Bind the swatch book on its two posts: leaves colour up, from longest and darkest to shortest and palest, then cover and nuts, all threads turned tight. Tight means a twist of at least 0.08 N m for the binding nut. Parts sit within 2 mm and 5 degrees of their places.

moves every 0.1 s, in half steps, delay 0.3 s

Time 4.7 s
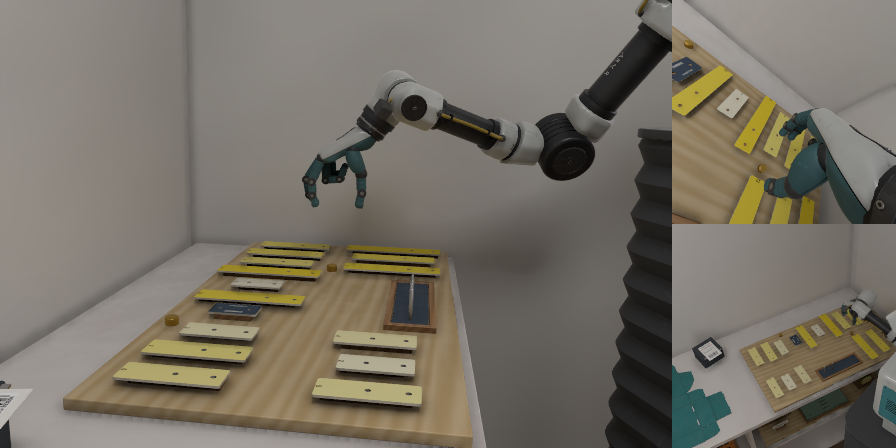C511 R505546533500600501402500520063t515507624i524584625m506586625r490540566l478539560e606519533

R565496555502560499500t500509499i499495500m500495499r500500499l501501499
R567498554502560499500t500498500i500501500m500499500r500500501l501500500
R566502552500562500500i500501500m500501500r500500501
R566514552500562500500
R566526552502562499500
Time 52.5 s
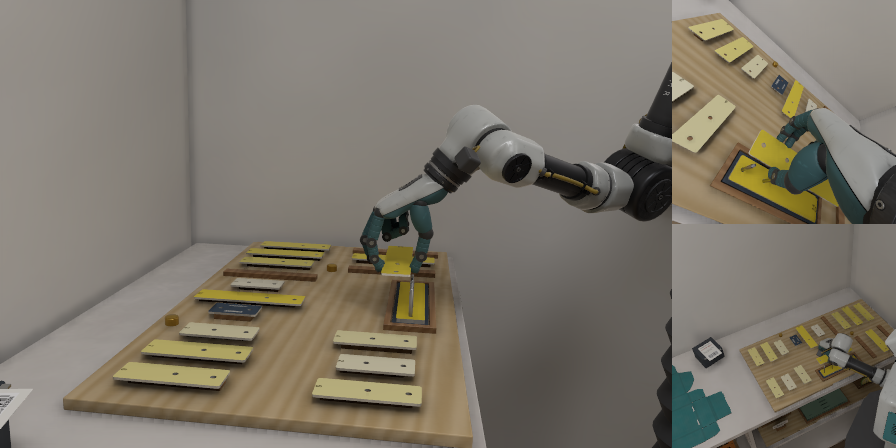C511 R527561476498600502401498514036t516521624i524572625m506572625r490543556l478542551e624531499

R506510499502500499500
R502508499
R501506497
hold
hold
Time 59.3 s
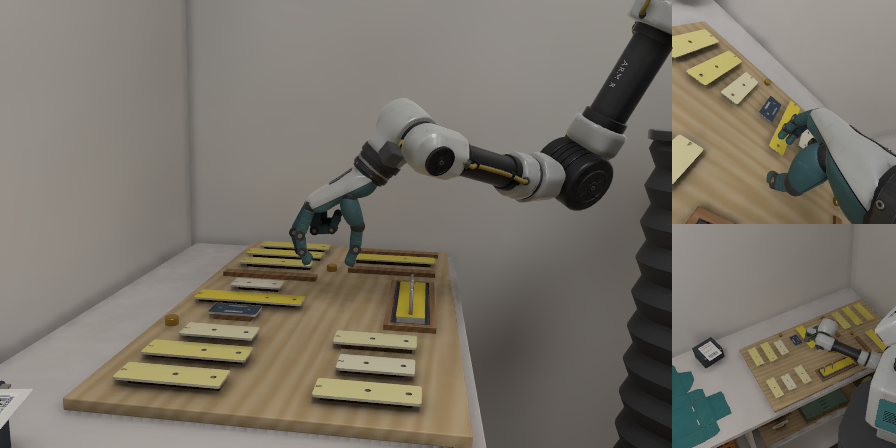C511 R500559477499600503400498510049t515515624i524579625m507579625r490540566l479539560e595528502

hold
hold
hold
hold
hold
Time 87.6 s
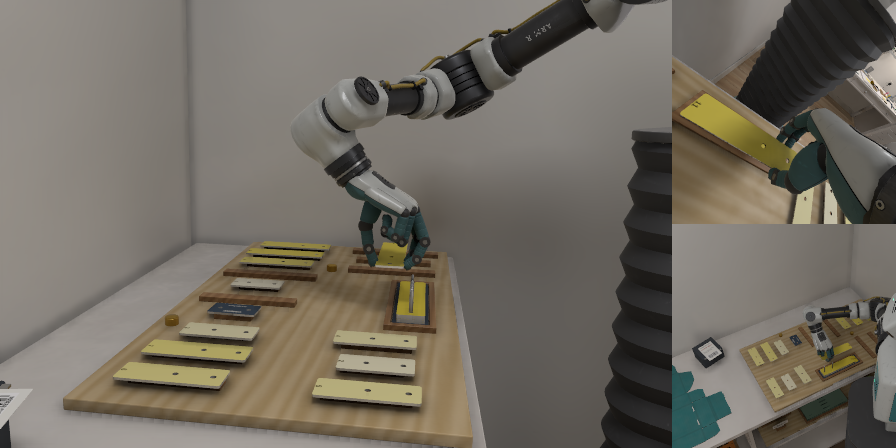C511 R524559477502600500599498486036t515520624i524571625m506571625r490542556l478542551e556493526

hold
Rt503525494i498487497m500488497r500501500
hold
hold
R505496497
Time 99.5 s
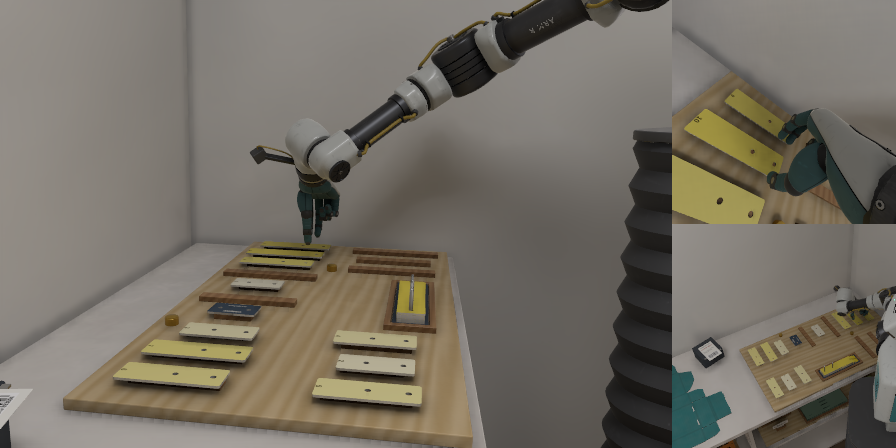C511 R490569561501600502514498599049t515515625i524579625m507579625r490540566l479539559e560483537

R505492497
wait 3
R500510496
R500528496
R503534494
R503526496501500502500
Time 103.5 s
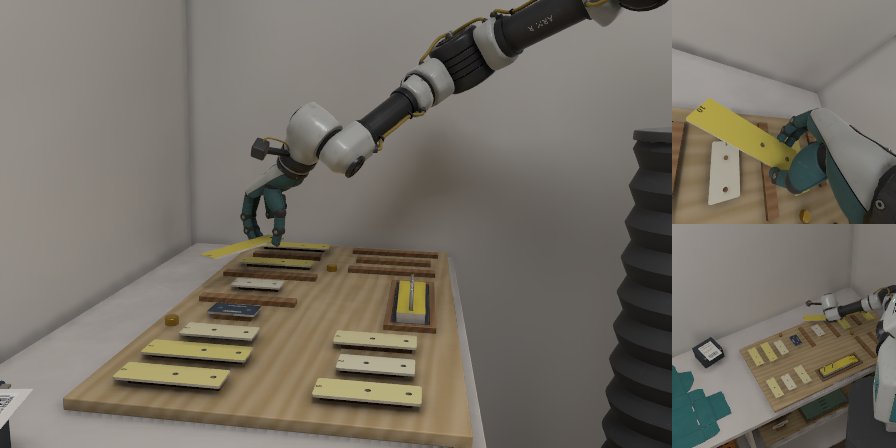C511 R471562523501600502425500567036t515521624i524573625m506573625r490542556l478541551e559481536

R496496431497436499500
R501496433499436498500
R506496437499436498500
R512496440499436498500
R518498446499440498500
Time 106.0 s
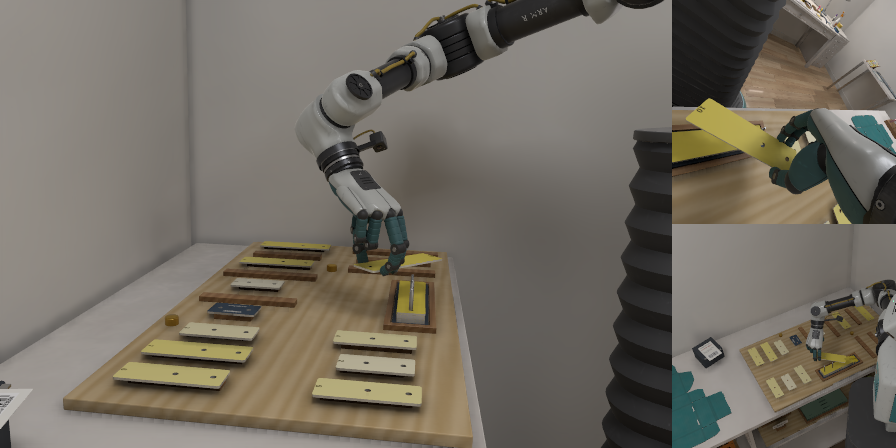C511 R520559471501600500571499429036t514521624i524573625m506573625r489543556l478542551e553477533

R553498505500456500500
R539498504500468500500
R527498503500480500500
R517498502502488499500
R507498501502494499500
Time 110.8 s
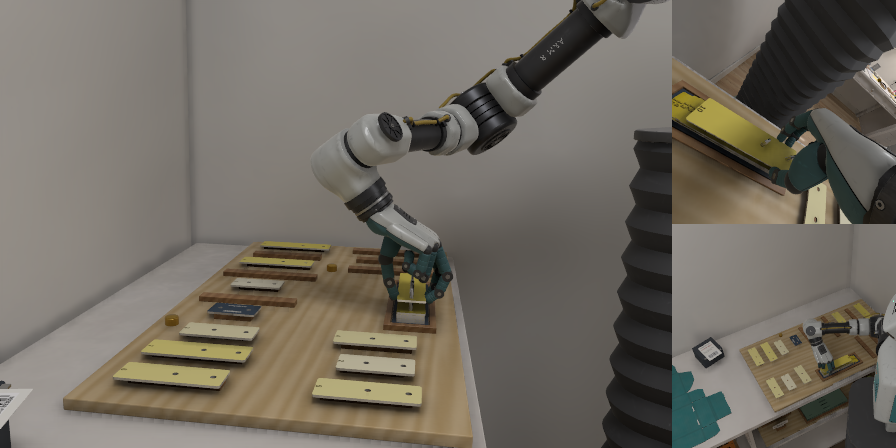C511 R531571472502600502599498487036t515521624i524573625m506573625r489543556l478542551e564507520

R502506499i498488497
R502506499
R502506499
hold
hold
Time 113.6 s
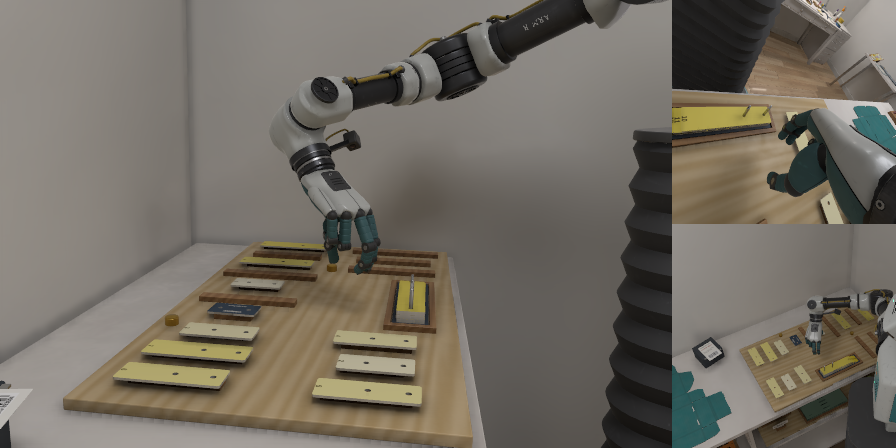C511 R505560479503600503561501420049t515514624i523579625m506579625r490540566l479540560e553484528

R431496525502566503500
R432498526502568503500
R434498530504568503500
R438498532504568503500
R441498533502568503500
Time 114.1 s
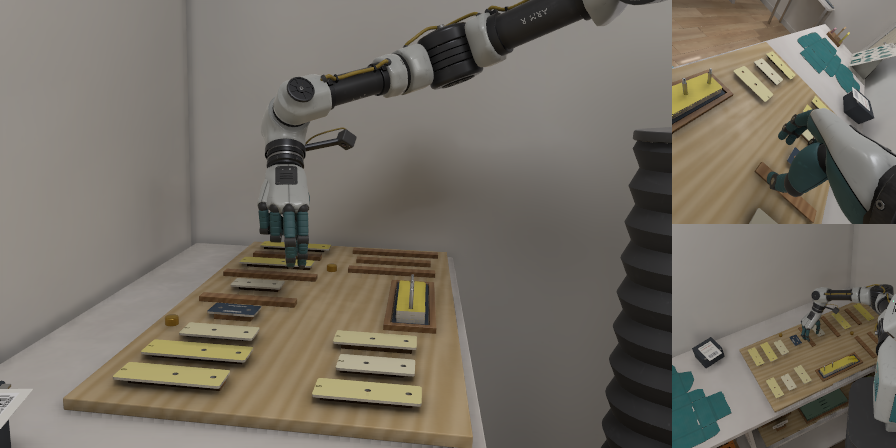C511 R487560485503600503507503400049t515514624i523579625m506579625r490540566l479540560e552480529

R445498537502568503500
R452500541503568501500
R459500541504566500500
R464500543504564503500
R472498548504564503500
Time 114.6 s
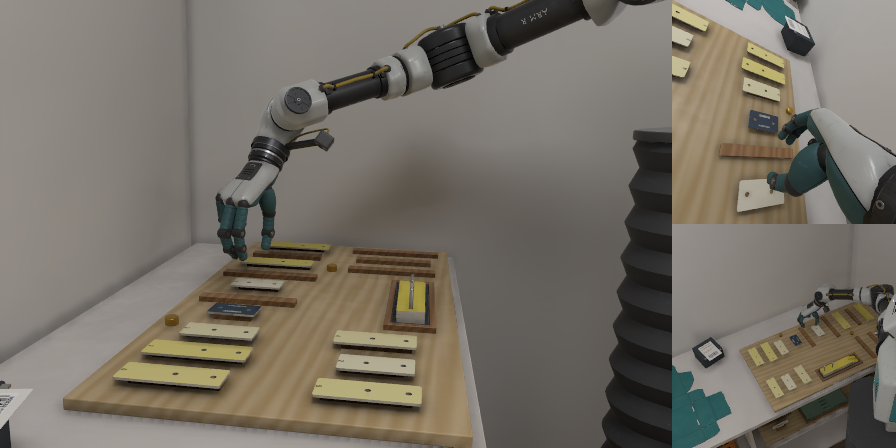C511 R467560496503600503439504421049t515514624i523579625m506579625r490540566l479540560e552481530

R483500551504562503500
R490498552504560503500
R497498557502562503500
R503496563502564503500
R510496568502566503500
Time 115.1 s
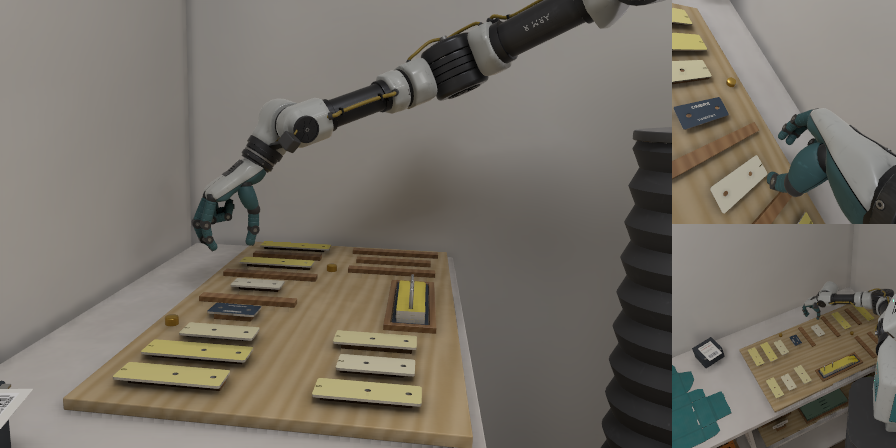C511 R457561509504600502405505470049t515514624i523579625m506579625r490540566l479540560e554485529

R518498570502566503500
R528498574502568503500
R534498577502570503500
R539500579502570503500
R548504581502568503500
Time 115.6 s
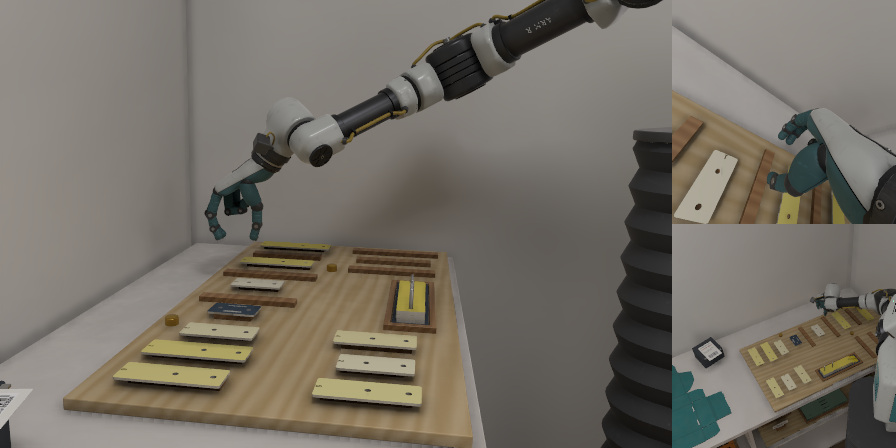C511 R458561525503600502403503523049t515514624i523579625m506579625r490540566l479540560e557485532

R556506583501568502500
R561506585503570501500
R567508584503568501500
R571512582501564502500
R570510576501560502500
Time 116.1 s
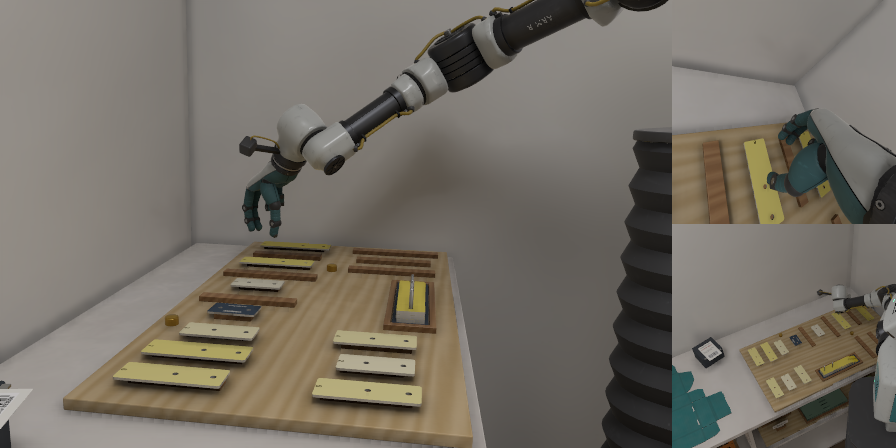C511 R469563549501600502442499581049t515514624i523579625m506579625r490540566l479540560e558480536

R564508565500550500500
R553506550500540500500
R541502537501530502500
R530500525501520502500
R518496513500512500500
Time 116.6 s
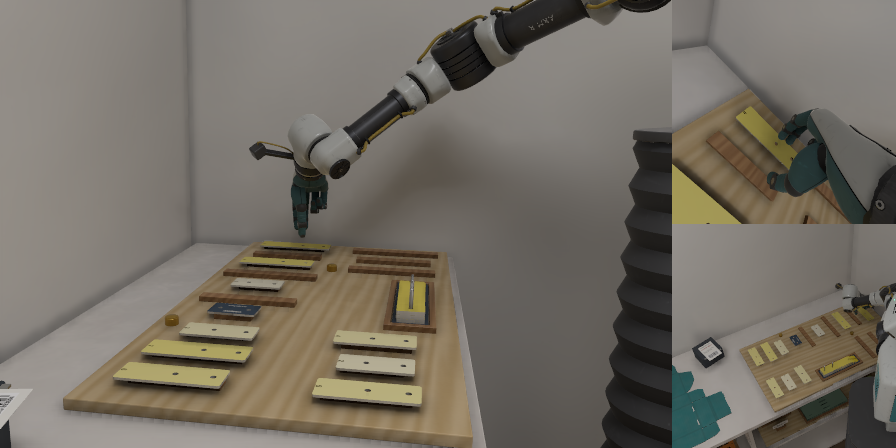C511 R486567571501600502496498600049t515514624i523579625m506579625r490540566l479540560e560479538

R511494503500506500500
hold
hold
R504492495
hold
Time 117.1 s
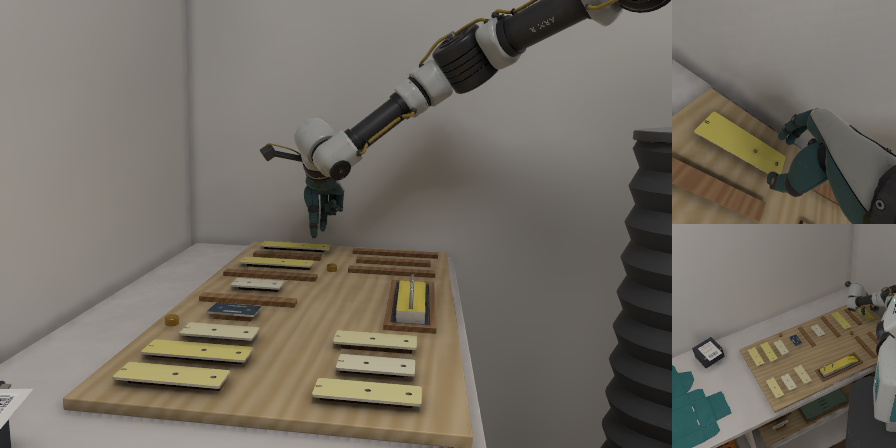C511 R493569578500600502514498599049t515514624i523579625m506579625r490540566l479540560e561481538

hold
R503510498
R503528498
R506534494
R506524494
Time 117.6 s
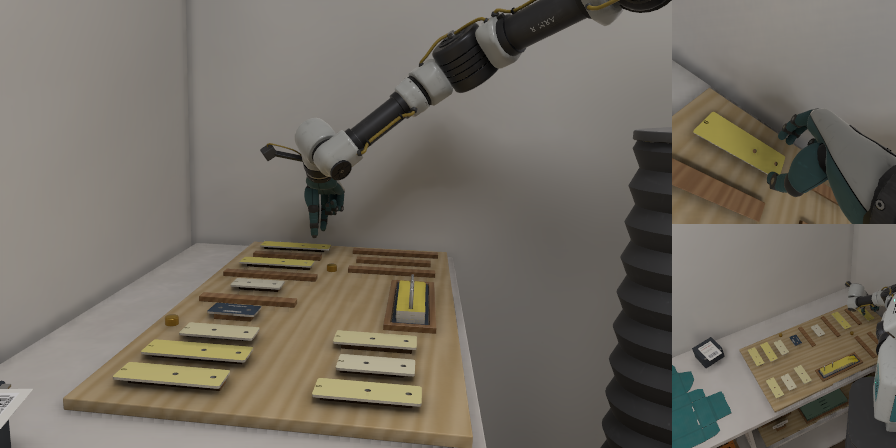C511 R493569578500600502514498599049t515514624i523579625m506579625r490540566l479540560e561480538

R504516495
R505508497
R505502497
hold
R504494495
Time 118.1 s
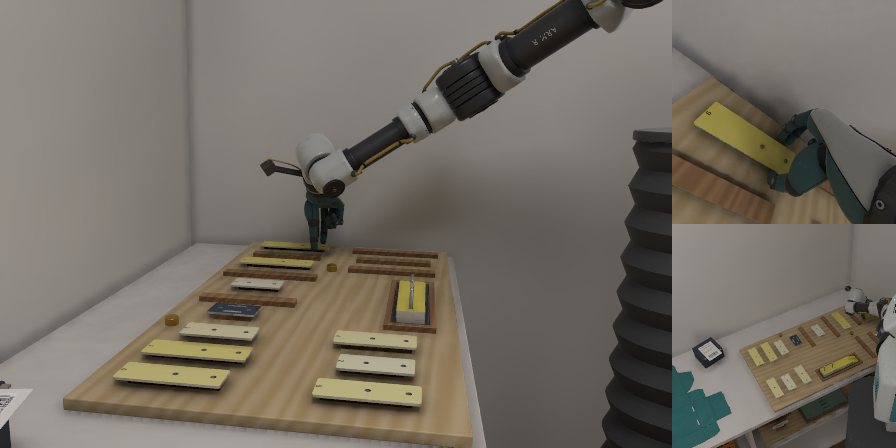C511 R493577578501600502514498599049t515514624i523579625m506579625r490540566l479540560e562494531

hold
hold
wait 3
R506490494
hold
R507490496
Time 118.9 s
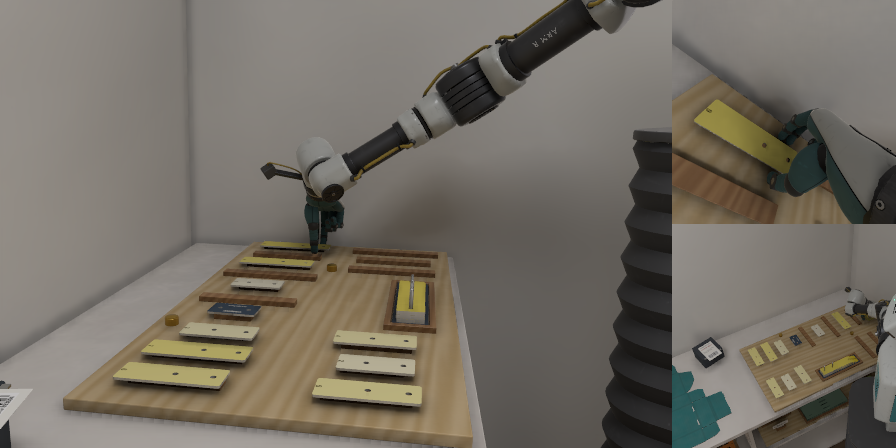C511 R493578578500600502514498599049t515514624i523579625m506579625r490540566l479540560e561495529

hold
hold
hold
hold
hold
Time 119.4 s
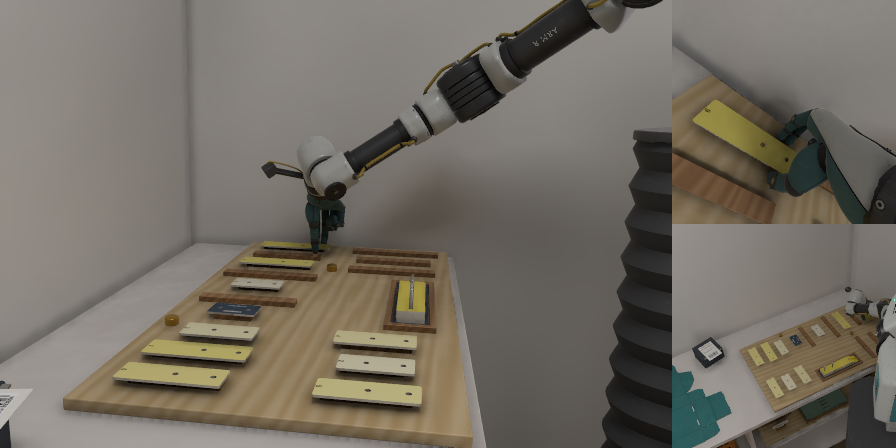C511 R493578578500600502514498599049t515514624i523579625m506579625r490540566l479540560e562494531

R503494496
R503496496
R504496495
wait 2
Rt500505500i500495500m500495500
hold
Rt500505500
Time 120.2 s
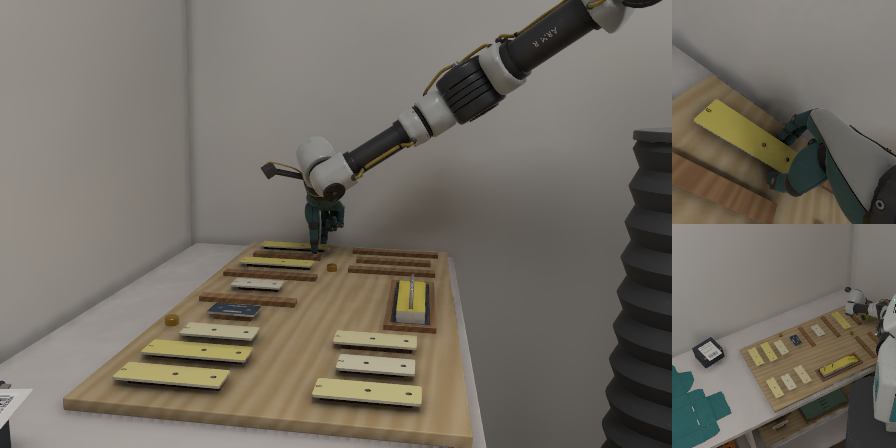C511 R493578578500600502514498599049t515514624i523579625m506579625r490540566l479540560e562495530

Rt500504500i500495500m500495500
Rt500499500
Rt500501500i501500500m499500500
Rt501511498i500498499m500498499r500500499l500500499
Rt502521496i499494499m500494498r500500497l500500497
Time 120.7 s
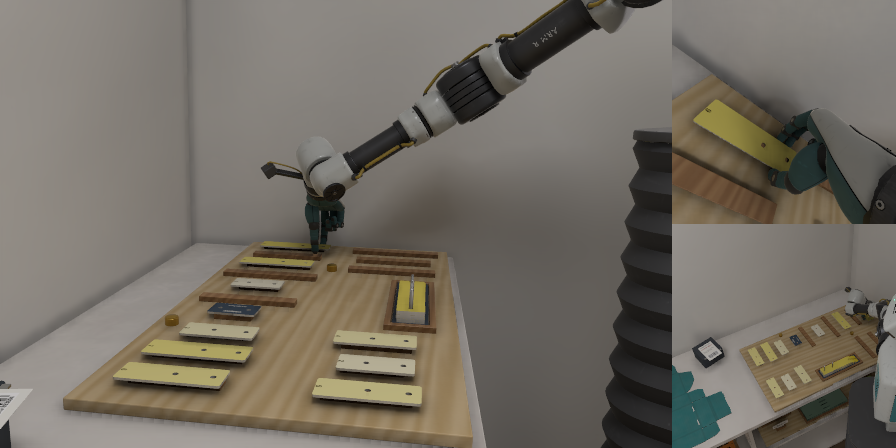C511 R493578578500600502514498599039t515518625i523573625m506573625r490540566l479540560e562495530

Rt502524494i499490498m500490497
Ri499489498r500500497
R504490495t502522494i499487497m499487496r500500497l501501498
R500472491500496500500l501501498
R490456483500488500500r500500497l501501498
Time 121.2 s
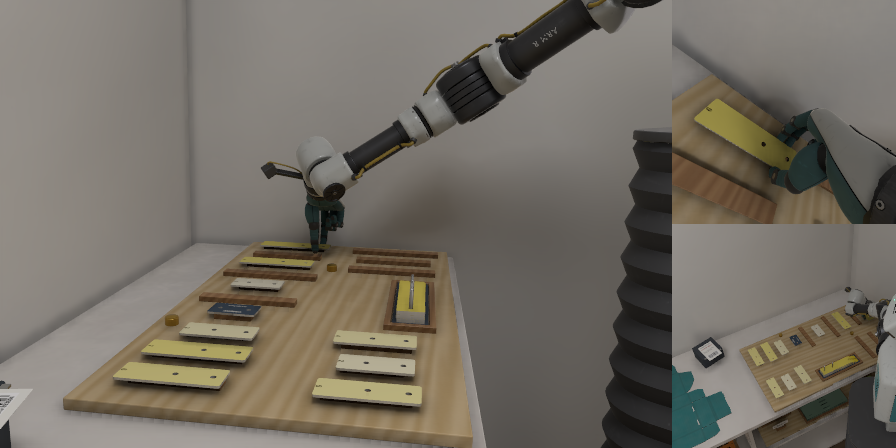C511 R493578578500600502514498599037t515522624i524573625m506573625r490540563l479540557e562495530

R467454457499470498500r500500497l500500498
R448462431499454498500
R437464421501444497500m500489497r500501497l500500498
R435466417499440498500
R439468415499438498500
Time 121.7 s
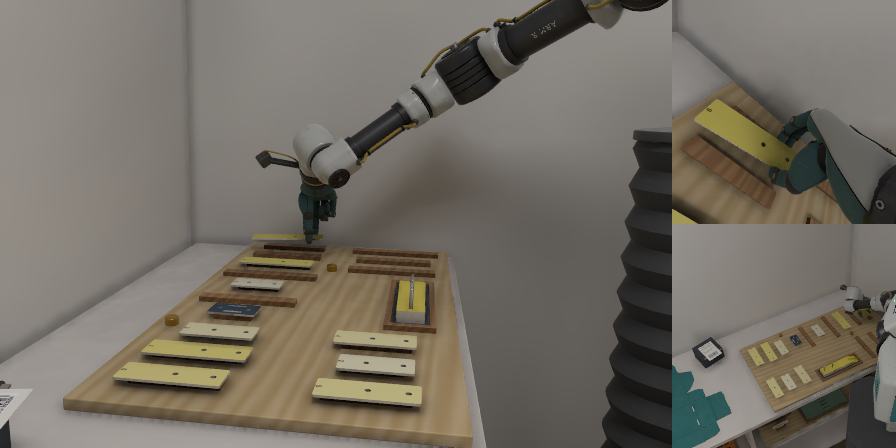C511 R489572574501600501502499600036t515521624i524573625m506573625r490540560l479541554e562486536

R443470415500436500500t501522494r499501499l500501499
R448474415498436501500
R452478414497436499500
R457482414497436499500m500488496r500502499l500500499
R463484418497434499500
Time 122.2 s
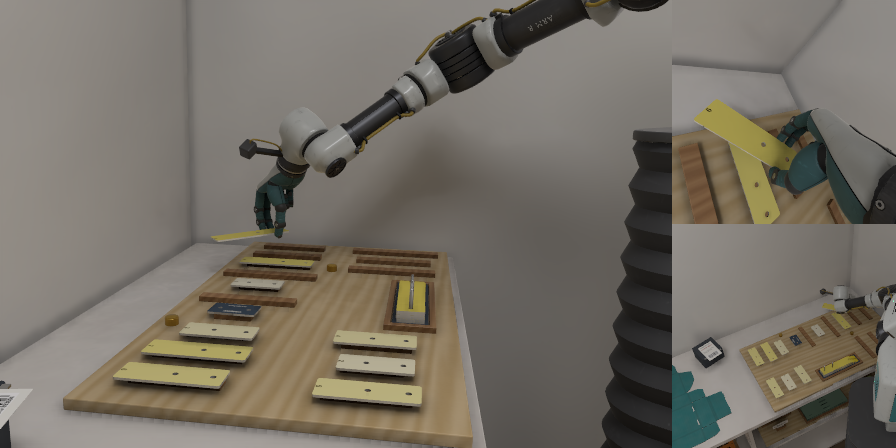C511 R471564551502600502448499585036t515521624i524573625m506573625r490541557l479541552e559481536

R471488420499434498500
R478492420499434498500
R488494424496434497500
R494494428496434497500
R501494433499438498500
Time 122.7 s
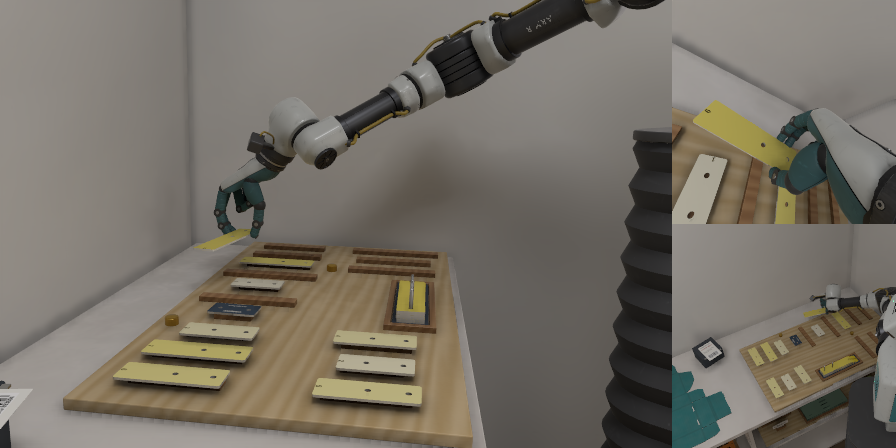C511 R459561529502600502408502539036t515521624i524572625m507573625r490543556l478542551e557483533

R509496438499440498500
R516496443499440498500
R524494445499440498500
R533494449497438499500
R539494451498436501500
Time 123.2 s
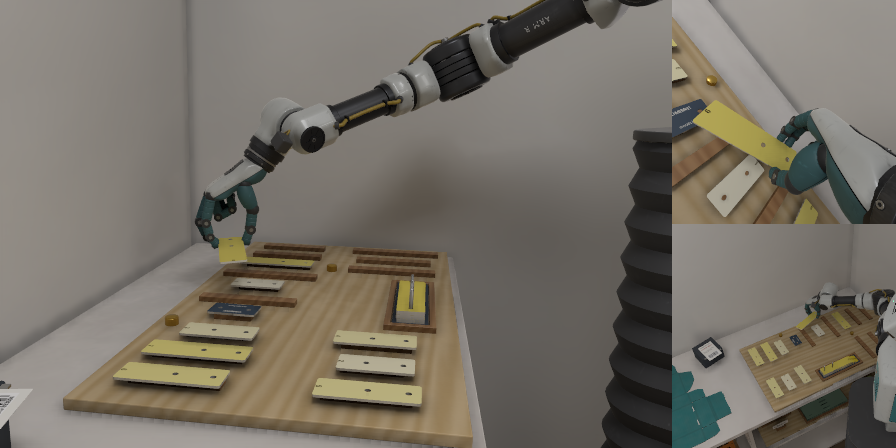C511 R457561510504600502402504481036t515521624i524572625m507573625r490543556l478541551e555485530

R549494452498436501500
R556494457497434499500
R563494460497434499500
R566492463496434500500
R571494467497434499500
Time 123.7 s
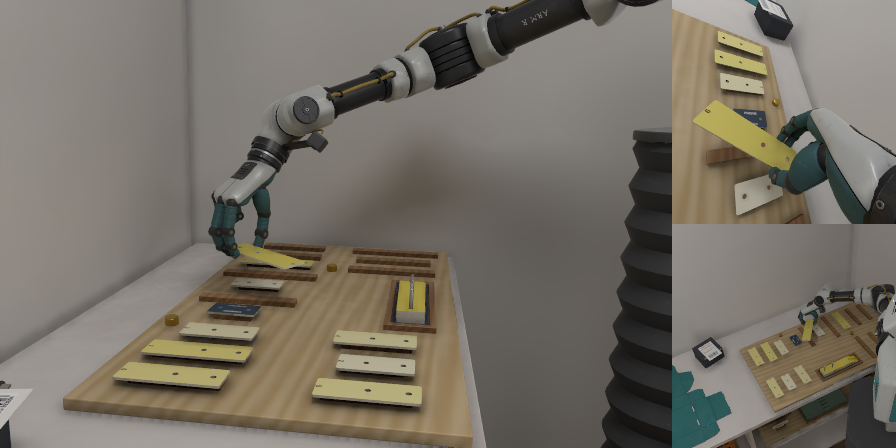C511 R467560495503600502434504425036t515521624i524572625m507573625r490543556l478541551e553480531

R576494469497432499500
R578494472499434498500
R582494475499434498500
R583496476499434498500
R585496480499434498500
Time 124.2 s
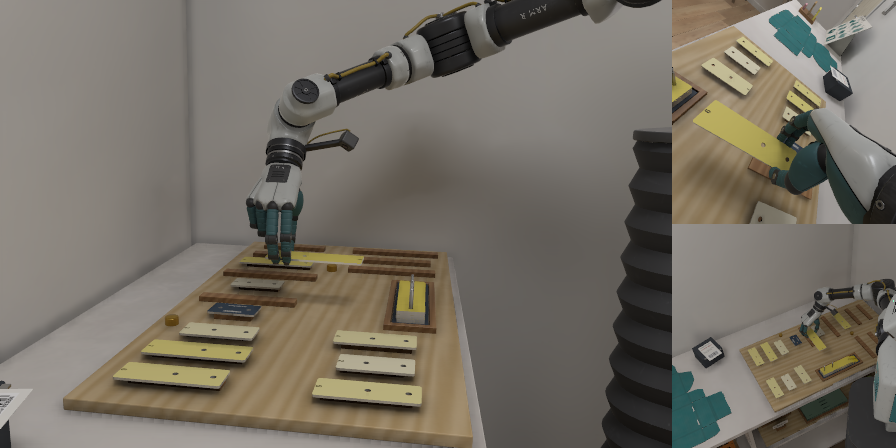C511 R485560485501600500490501401036t515521624i524572625m507573625r490543556l478541551e552475532

R586496482499432498500
R586494482499434498500
R587494483499434498500
R590494484501434497500
R590496484501434497500
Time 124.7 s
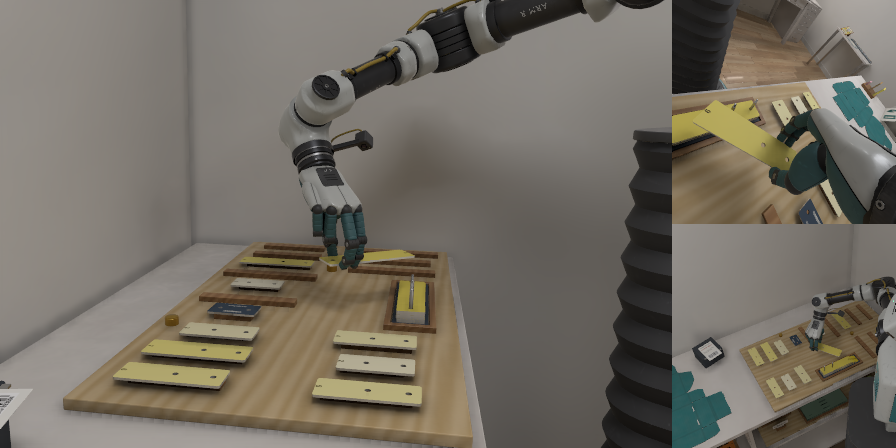C511 R507559479502600500550499414036t515521624i524572625m507573625r490543556l478541551e551473533

R586498486499436498500
R580498487497442499500
R569498489500452500500
R552498491500464500500
R540498494498472501500
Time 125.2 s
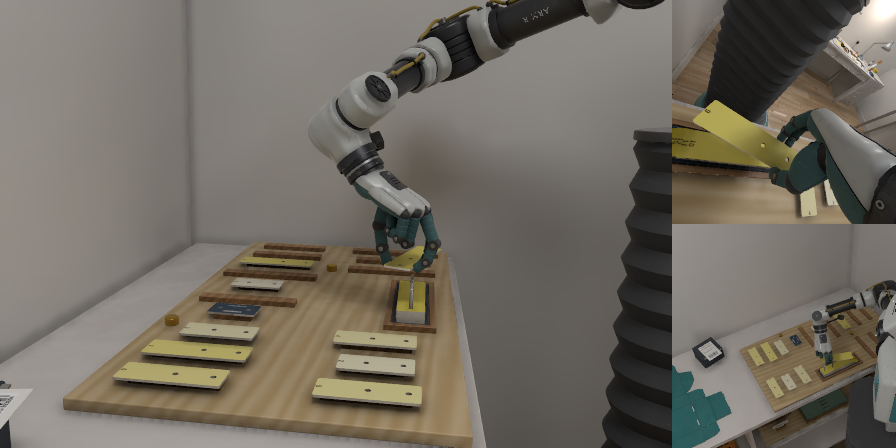C511 R530559474502600500591498459036t515521624i524572625m507573625r490543556l478541551e554477533

R526498497500484500500
R514498497500492500500t503523494
hold
hold
R502498499502500499500
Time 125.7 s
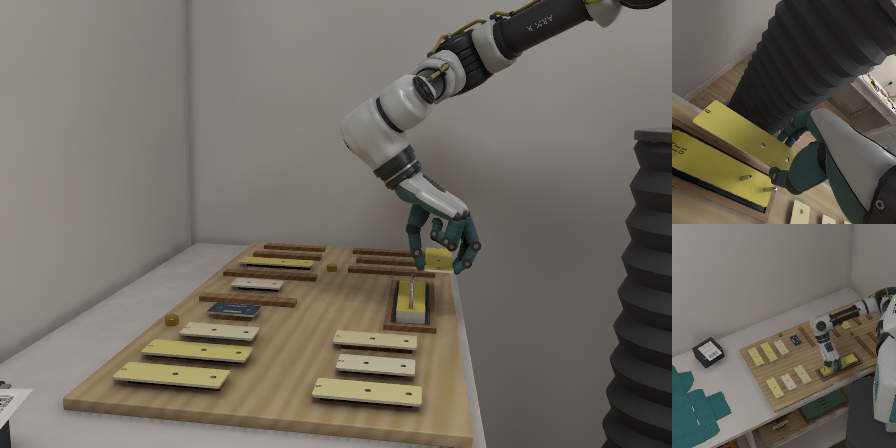C511 R542559473502600500599498485036t515521624i524572625m507573625r490543556l478541551e557483534

hold
hold
hold
hold
R499498498
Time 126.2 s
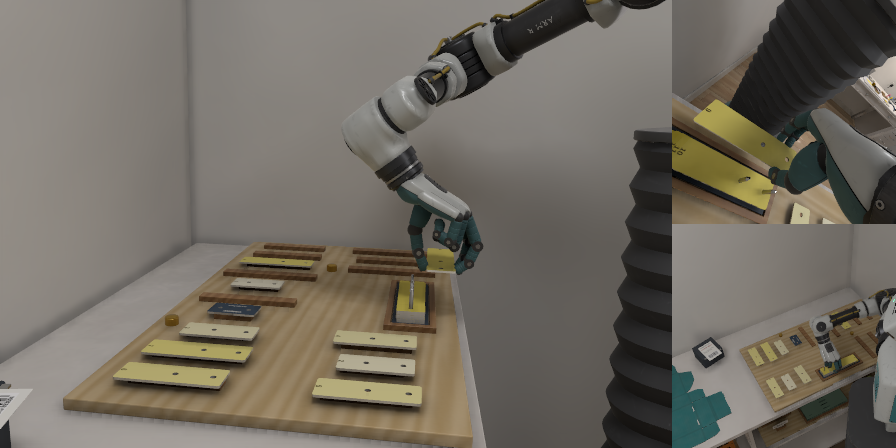C511 R542559473502600500599498486036t516521624i524572625m507572625r490543556l478541551e558484533

R497500499
hold
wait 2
R482502496
R462504494502498499500t501523494
R459506493504498500500
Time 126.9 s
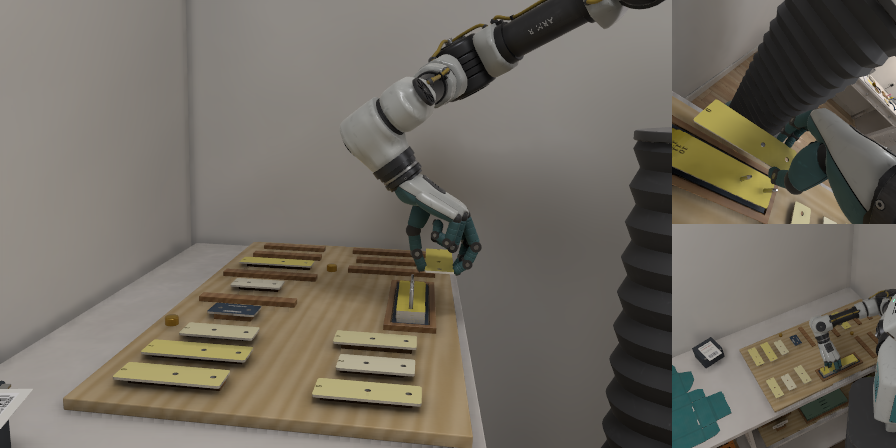C511 R541560473502600500599498486036t516521624i524572625m507572625r490543556l478541551e558485533

R466508492
R478510494
R489510497
R497508499
R500506500
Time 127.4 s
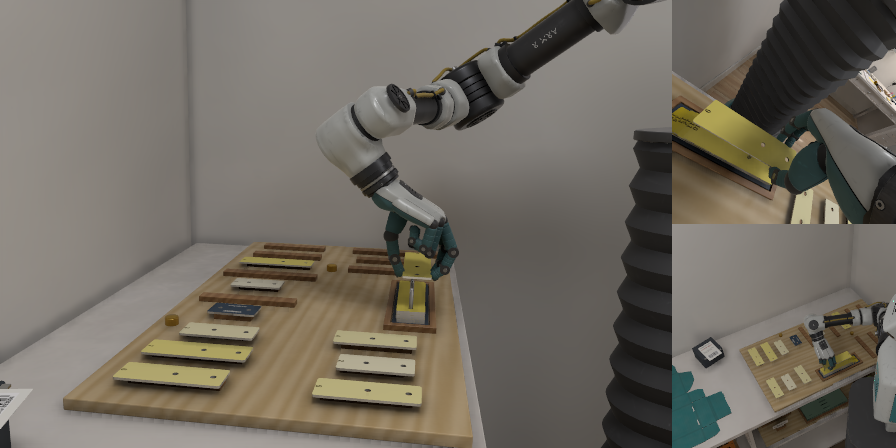C511 R533562472502600502599498487036t515521624i524572625m507572625r490543556l478541551e560497526

R500504500
R502502499
hold
hold
R501498497
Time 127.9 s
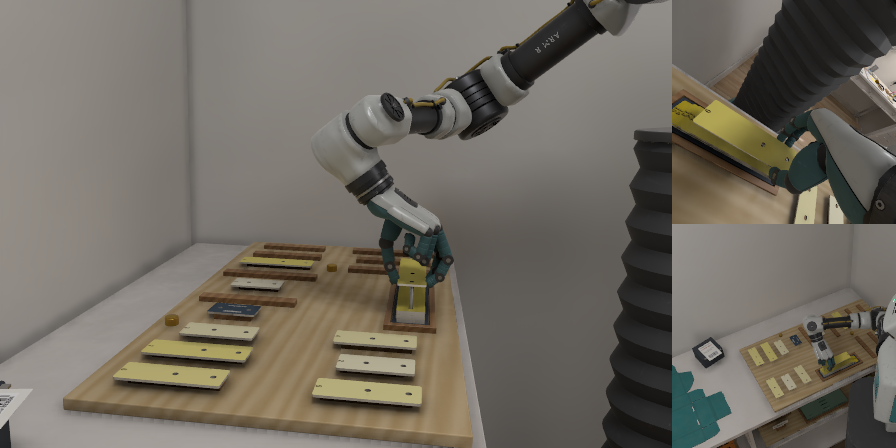C511 R531565472502600502599498487036t515521624i524572625m507572625r490543556l478541551e561501523

hold
hold
R502498499502500499500
R502502499
R502504499
R502504499
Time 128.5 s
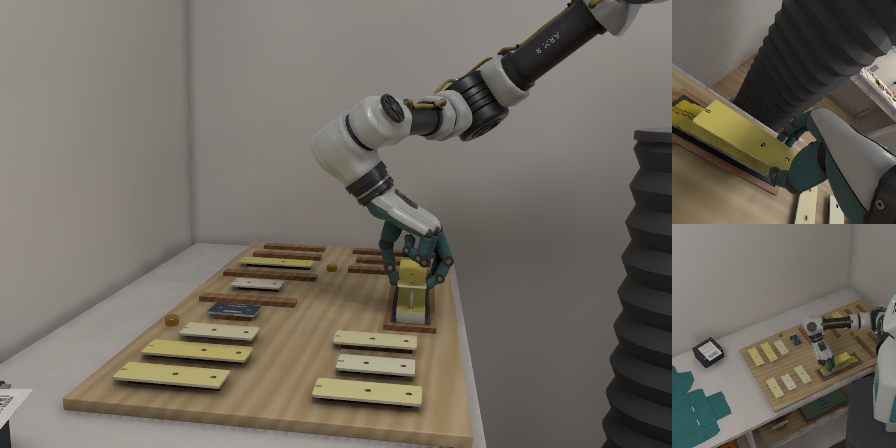C511 R531565472502600502599498487036t515521624i524572625m507572625r490543556l478541551e562502523

R502502499
R501502497
R501502497
R502502499
R502502499
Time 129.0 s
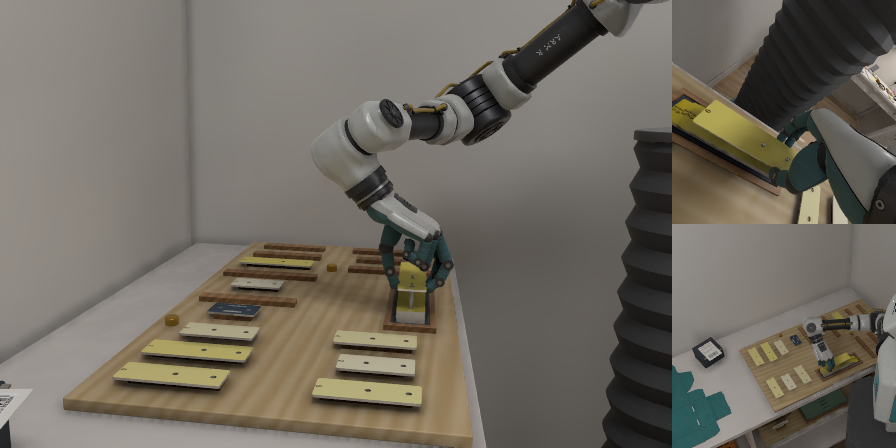C511 R532566472503600503599498487036t515521624i524572625m507572625r490543556l478541551e562503522

R502504499
R502506499
R502506499
R502506499
R501508497
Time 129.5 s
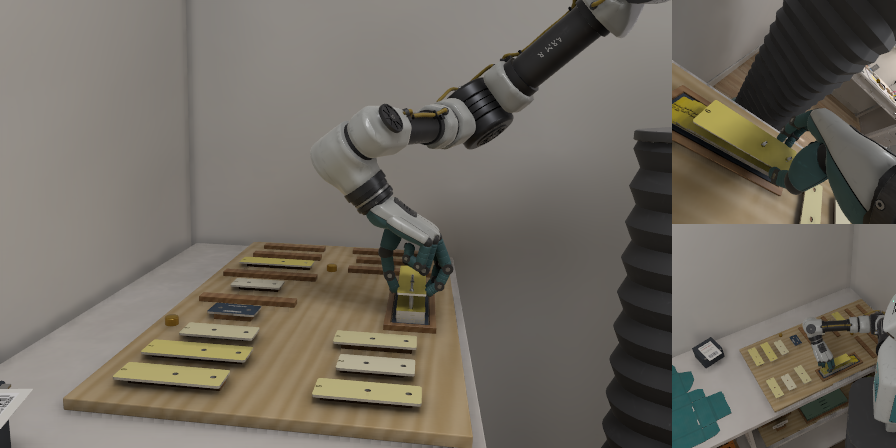C511 R531568472503600503599498487036t515521624i524572625m507572625r490543556l478541551e563505521

R501508497
R502508499
R502508499
R502508499
R501506497
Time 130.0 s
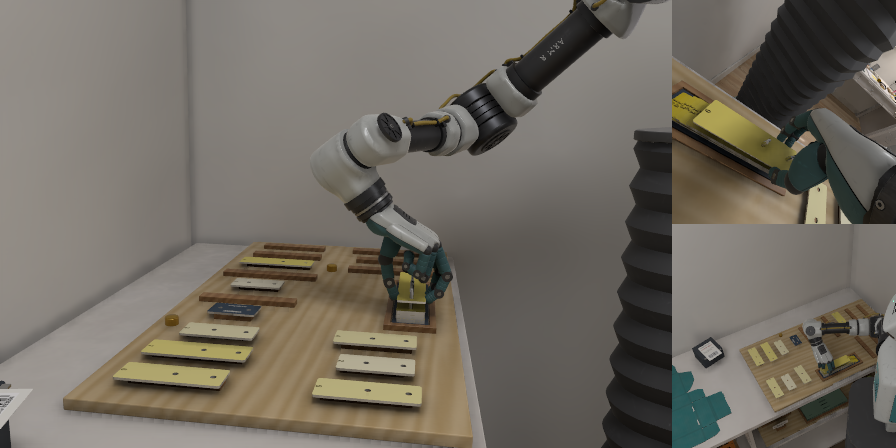C511 R532571472503600503599498487036t515521624i524572625m507572625r490543556l478541551e564507519

R501506497
hold
R502500499
hold
hold
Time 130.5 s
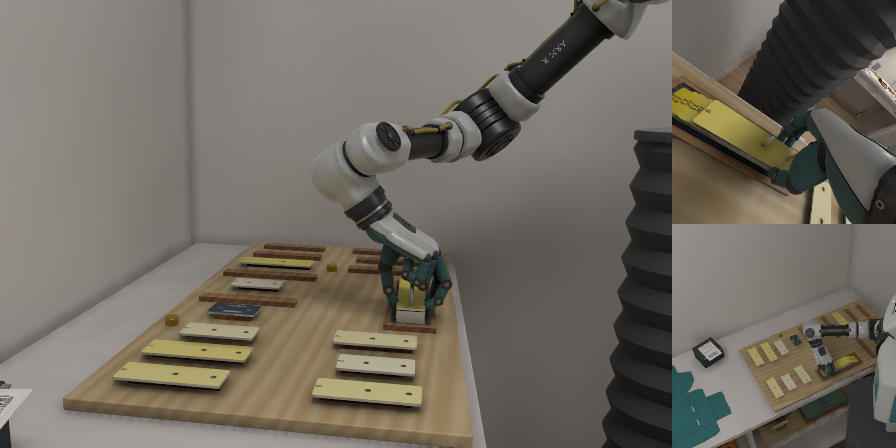C511 R531574472503600503599498487036t515521624i524572625m507572625r490543556l478541551e565509518

Rt501517496i499491498m499491497
Rt500506499i500497499m500497499
Rt500499500i500501500m500501500
Rt500497500i500503500m500503500
Rt500496500i500505500m500505500
Rt500495500i500506500m500505500r500498504l500499504
Rt500497500i500503500l500499503
Rr500498507l501498506
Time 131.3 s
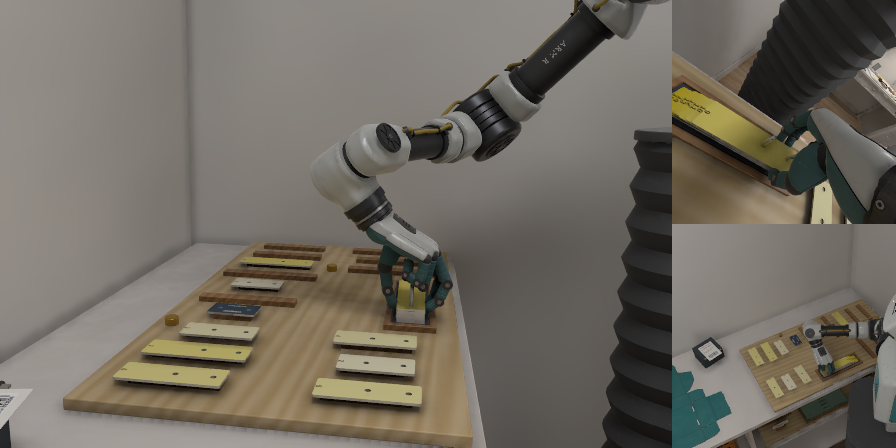C511 R531574472503600503599498487040t515518624i524574625m507574625r490543556l478541551e566510518

R502492499r500500504l501500503
R502470499r500500504l500500503
R499448498500502500500r500500502l500500502
R487438498500514500500r500500502
R473440497500530500500r500500502
